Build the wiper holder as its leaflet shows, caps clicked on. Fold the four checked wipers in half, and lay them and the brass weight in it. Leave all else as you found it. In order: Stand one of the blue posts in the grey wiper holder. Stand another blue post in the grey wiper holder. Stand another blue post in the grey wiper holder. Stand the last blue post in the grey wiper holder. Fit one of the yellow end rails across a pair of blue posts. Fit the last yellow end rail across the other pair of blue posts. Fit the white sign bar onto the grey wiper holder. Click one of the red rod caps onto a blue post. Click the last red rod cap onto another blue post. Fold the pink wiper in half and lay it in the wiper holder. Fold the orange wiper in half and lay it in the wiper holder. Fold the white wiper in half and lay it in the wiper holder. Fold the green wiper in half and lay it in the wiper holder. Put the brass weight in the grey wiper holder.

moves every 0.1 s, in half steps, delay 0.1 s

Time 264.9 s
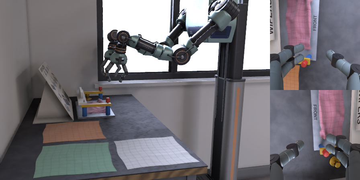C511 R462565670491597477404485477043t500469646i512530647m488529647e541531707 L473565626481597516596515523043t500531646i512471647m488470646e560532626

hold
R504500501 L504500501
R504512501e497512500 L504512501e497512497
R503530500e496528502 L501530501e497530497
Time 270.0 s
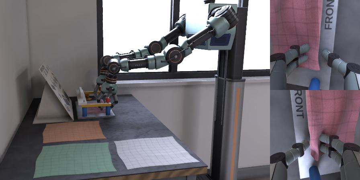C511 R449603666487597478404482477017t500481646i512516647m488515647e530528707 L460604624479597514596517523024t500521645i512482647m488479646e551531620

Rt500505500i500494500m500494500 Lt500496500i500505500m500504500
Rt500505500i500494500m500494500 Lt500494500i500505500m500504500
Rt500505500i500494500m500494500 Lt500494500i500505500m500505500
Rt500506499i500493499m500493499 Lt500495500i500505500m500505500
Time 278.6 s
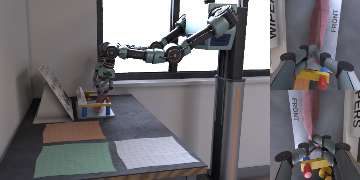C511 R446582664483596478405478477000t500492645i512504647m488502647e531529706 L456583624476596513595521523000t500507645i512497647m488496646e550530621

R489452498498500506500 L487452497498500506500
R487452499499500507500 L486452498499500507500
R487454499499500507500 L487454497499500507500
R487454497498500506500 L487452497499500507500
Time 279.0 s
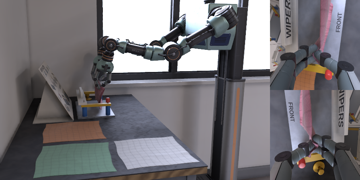C511 R443573664479595477406474478000t500492645i512504647m488502647e530527705 L453573623472595512594525522000t500506645i512497647m488496646e548527622

R487454497498500506500 L487452497498500506500
R487454497499500507500 L487454497498500506500
R487452497499500507500 L487454497499500507500
R489456498498500506500 L487456497499500507500
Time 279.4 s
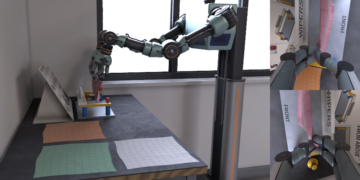C511 R440563663475594476407470478000t500492645i512503647m488502647e528524705 L449564622468594510593529522000t500507645i512497647m488496646e547524621

R489458498498500506500 L489458498
R491468498499500504500 L491466498499500504500
R494476500499500504500 L494474498499500504500
R497486500
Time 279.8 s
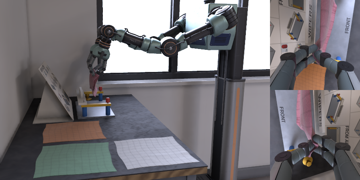C511 R437556662472593475408466478000t500492645i512503647m488502647e526520704 L446556621464593510592533522000t500506645i512497647m488496646e545521621

R501494501
hold
R504498501
hold
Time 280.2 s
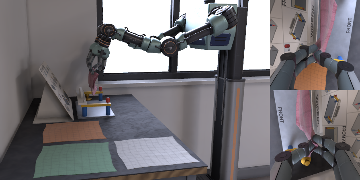C511 R436554662471592475409465478000t500492645i512503647m488502647e526520704 L445555621463593509591534522000t500506645i512497647m488496646e545520621

hold
hold
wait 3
R497494500500500503500 L497494500500500503500
R489492498500500506500 L490490499499500507500
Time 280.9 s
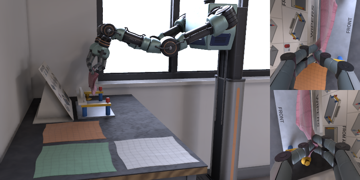C511 R436554662471592475409465478000t500492645i512503647m488502647e526520704 L445555621463592509591534522000t500506645i512497647m488496646e545521621

R481488497498500509500 L483484495496500510500
R477486496498500511500 L477484493497500513500
R471484493497500513500i500475485 L471482493498500514500
R470484492497500516500 L471484493497500516500
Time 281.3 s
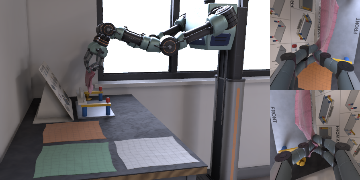C511 R431552661465590474411459479000t500492645i512503647m488502647e525518704 L441552620457590508589541521000t500506645i512497647m488496646e544519621

R467488492497500516500 L468484493497500516500
R467490492497500516500 L468490493497500516500
R467494492497500516500 L467494492495500517500
R467500492495500517500 L467498492495500517500
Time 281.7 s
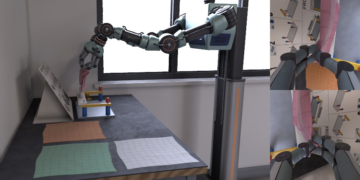C511 R424550659456585472416450480000t500492645i512503647m488502647e523514704 L433550619447585506584551520000t500506645i512497647m488496646e543517620

R466500494495500517500 L465500491495500517500
R468502493495500517500 L468500491497500516500
R471502493495500517500 L471504490497500516500
R476508494495500514500 L474506493497500516500
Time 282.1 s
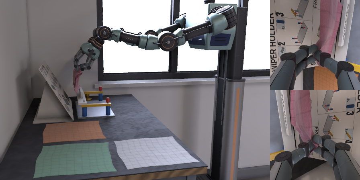C511 R416551657446579469423440481000t500492645i512503647m488502647e522511705 L425551617438579504578560519000t500506645i512497647m488496646e541514619

R483514495496500510500 L483514495497500513500
R491520498499500507500 L491520498
R501526501 L500526500
R506528502 L504528501
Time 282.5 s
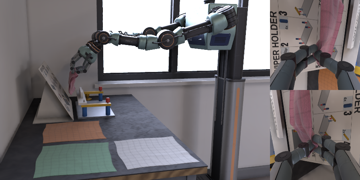C511 R411555656441574468427434482000t500492645i512503647m488502647e520507705 L421554616433574502573566517000t500507645i512497647m488496646e541512618

R510524504 L510526501
R510516504 L510518501
R510508504
hold
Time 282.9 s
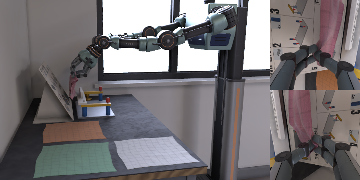C511 R411560656441574468427434482000t500492645i512503647m488502647e520505705 L421560616433574502573566517000t500507645i512497647m488496646e541512618

hold
hold
hold
L509496502
L510496501
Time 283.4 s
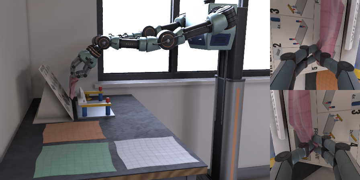C511 R411560656441574468427434482000t500492645i512503647m488502647e519505705 L421560616433574502573566517000t500507645i512497647m488496646e541512618

hold
hold
hold
hold
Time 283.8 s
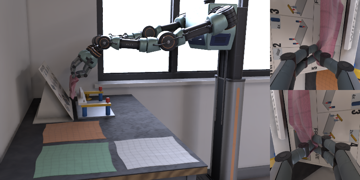C511 R411560656441574468427434482000t500492645i512503646m488502647e519505705 L422559616433574502573566517000t500507645i512497647m488496646e541513618

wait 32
R514500505 L511502502
R523506507500500497500 L520510504501500499500
R533516508500500494500 L529518507501500496500
R535518509500500494500 L533520508502500494500
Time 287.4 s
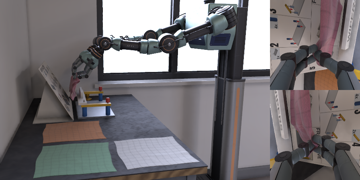C511 R413561657442575468426435482000t500492645i512503646m488502647e521511705 L424561616434575503574565518000t500506645i512497647m488496646e543516619

R542526510500500494500 L537526509501500493500
R543526512501500493500 L539528508501500493500
R543528512502498491500 L540530509502500491500
R539526510502498489500 L540528509504500490500
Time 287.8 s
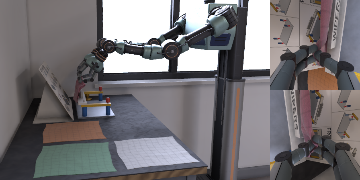C511 R421567659446578468423439482000t500492645i512503647m488502647e527523706 L431567618437578503577561518000t500506645i512497647m488496646e547525621

R539528510501498487500 L540528509505500488500
R542528510502500486500 L540530509505502486500
R540528512502500486500 L539528508505502486500
R540530509502500486500 L539530508503500487500
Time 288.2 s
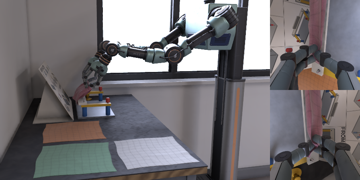C511 R429573660454583469418447481000t500492645i512503647m488502647e531529706 L438574620445583507582553520000t500506645i512497647m488496646e550530622

R536530511502498489500 L537530506505500488500
R536532508502498489500 L536532508505502488500
R533532508501498490500 L533530508504502490500
R529528507501500490500 L530530508502500491500
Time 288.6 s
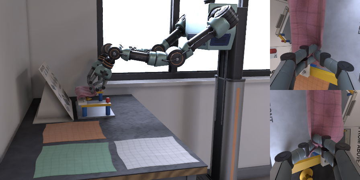C511 R436580662461587470414454479000t500492645i512503647m488502647e534533707 L445580621452587510586546521000t500506645i512497647m488496646e553534622

R525522508501500493500 L524522506502500494500
R519516506501500493500 L519514503502500494500
R511508502 L511508502
R504500501
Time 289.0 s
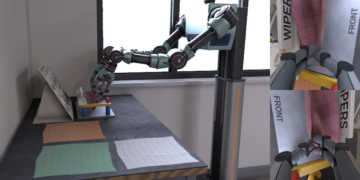C511 R440585663466589470411459479000t500492645i512503647m488502647e536536707 L450585622456589511589541522000t500506645i512497647m488496646e555537623

hold
hold
hold
hold
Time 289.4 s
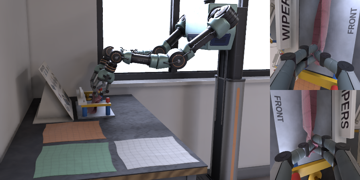C511 R441585663466589470411459479000t500492645i512503647m488502647e536536707 L450585623456589511589541522000t500506645i512497647m488496646e555537623

L501498499
L500498500
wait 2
L503498500
hold
R504502501 L504502498
R504508501 L506506500
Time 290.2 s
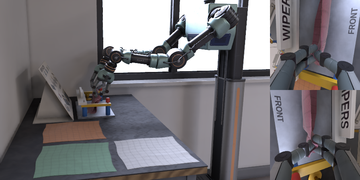C511 R441585663466589470411459479000t500492645i512503647m488502647e536536707 L449586623456589511589541522000t500506645i512497647m488496646e555536623

R507516501499500501500 L507516501499500501500
R507520501 L509520502
R509526502500500503500 L511526502
R509528502500500503500 L511526502500502503500
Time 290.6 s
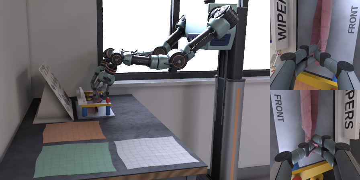C511 R441588663466589470411459479000t500492645i512503647m488502647e537537708 L450589623456589511588542521000t500506645i512497647m488496646e556538623

R509526502 L513526501
R507518501 L510518501
R506510502500500503500 L507510501
hold
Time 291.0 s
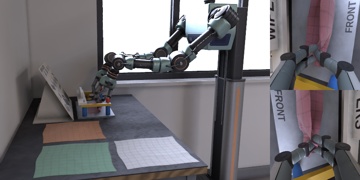C511 R442594663465589470412458479000t500492645i512503647m488502647e538539708 L452594623455588511588543521000t500506645i512497647m488496646e558540623

hold
hold
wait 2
R500498500
hold
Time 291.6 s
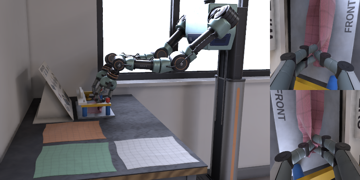C511 R443595664464588470412457479000t500492645i512503647m488502647e539540708 L452595623455588511588542521000t500506645i512497647m488496646e559540623

hold
hold
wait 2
R501490501 L501490499
R500480500 L500480500
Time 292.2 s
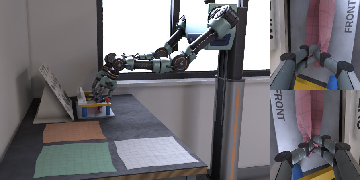C511 R442595664464588470412457479000t500492645i512503647m488502647e539539708 L452595623455589511588542521000t500506645i512497647m488496646e559540623

R499468499 L499468499
R497460500 L497460500499498501500
R497454500 L496454499
R497452500 L496452499
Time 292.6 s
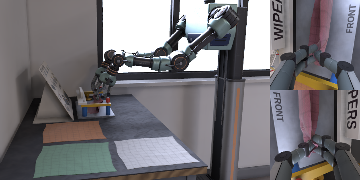C511 R441588663464588470412457479000t500492645i512503647m488502647e538538708 L451588623454588510588543521000t500506645i512497647m488496646e558540623

R497450500501502499500 L496450499499500499500
R496450499 L496450499
R496450499 L496450499
R494452500 L496450499
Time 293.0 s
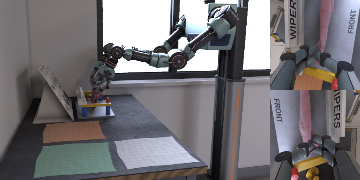C511 R440579663464589471412457479000t500492645i512503647m488502647e537536707 L450579622455589510588543521000t500506645i512497647m488496646e556537624

R494452500 L493450499499500501500
R491452498500500503500 L493454499
R489452498 L489454498499500504500
R486452498499500504500 L487454497499500504500
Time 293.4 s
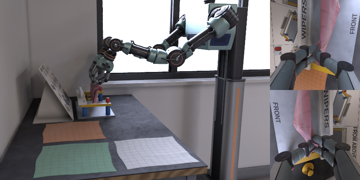C511 R438569663463588471412456479000t500492645i512503647m488502647e534533706 L448569622454588509588543521000t500506645i512497647m488496646e553534624

R486454498499500504500 L486454495498500506500
R484454497499500507500 L483452495498500506500
R484454497 L484454497499500504500
R484456497500500506500 L486454495499498504500
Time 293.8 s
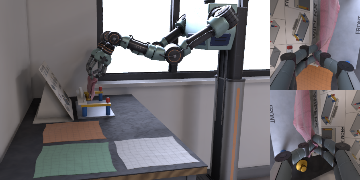C511 R434560662460587470414453480000t500492645i512503647m488502647e531529705 L444560621451587508586547520000t500506645i512497647m488496646e551530623

R481460497500500506500 L484460494498498506500
R478466494499500507500 L478466494499500507500
R471474493496500510500 L471476493496500510500
R467484492495500514500 L465484491495500514500
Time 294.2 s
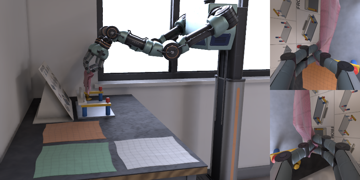C511 R430553661456585470416450480000t500492645i512503647m488502647e528524705 L439553620447585507584551520000t500506645i512497647m488496646e547526622

R461492492497502516500 L463490491495500517500
R461496492498502517500 L461494490495500517500
R461500492497500519500 L463500491495500517500
R467504492495500517500 L465504491495500517500
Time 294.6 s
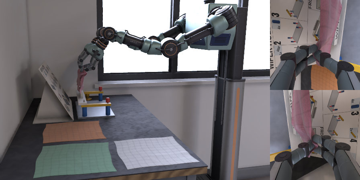C511 R421552659447579469422440481000t500492645i512503647m488502647e526520705 L431551618438579504578560518000t500506645i512497647m488496646e545522621

R476514494497500513500 L474514493497500513500
R484522497 L486522495
R496532499 L497532497
R507538501 L506540500
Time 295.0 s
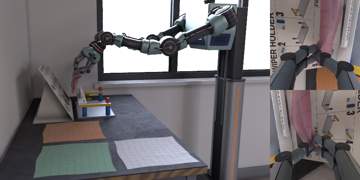C511 R415555657442574467426435482000t500492645i512503647m488502647e524518705 L425555617433574502573566517000t500506645i512497647m488496646e544520620

R516542503 L514542502
R522538506499500499500 L521538503501500499500
R526534507500500497500 L527536505503500497500
R530534508500500494500 L532534507503500497500
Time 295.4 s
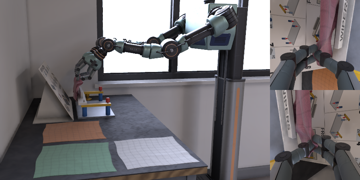C511 R418564658442575467426435483000t500492645i512503647m488502647e526521706 L428564617434575503574565518000t500506645i512497647m488496646e546524620

R533534508500498494500 L533534508502502494500
R533534508500498494500 L532534507502502494500
R530536508500498494500 L529534507502502494500
R529538507500498494500 L527538505502502494500
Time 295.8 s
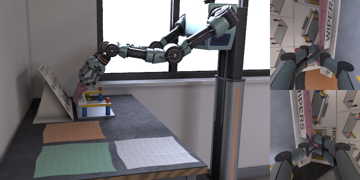C511 R424571659446577467424438482000t500492645i512503647m488502647e530528706 L433571618436577505576562518000t500506645i512497647m488496646e550530621

R526538507500498494500 L524538506502502494500
R524540506501500493500 L524540503504500496500
R522538506500500494500 L523540504504500496500
R523540507500498494500 L523540504502500494500
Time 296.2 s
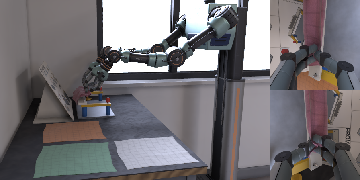C511 R428580660449579466421442481000t500492645i512503647m488502647e533533707 L438580619439579507579559519000t500506645i512497647m488496646e553534622

R523540507500498494500 L523540504502502494500
R522540506501500493500 L523540504502502494500
R520538504501500493500 L521538503
R517532505500500494500 L519534503501500496500
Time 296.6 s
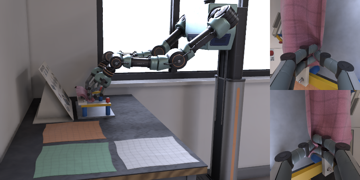C511 R433589661453582466418446481000t500492645i512503647m488502647e535535708 L442589620443582509581555519000t500506645i512497647m488496646e555537621

R514526505 L516526503501500496500
R512520505500500497500 L511520502503500497500
R509510502 L509510502
hold
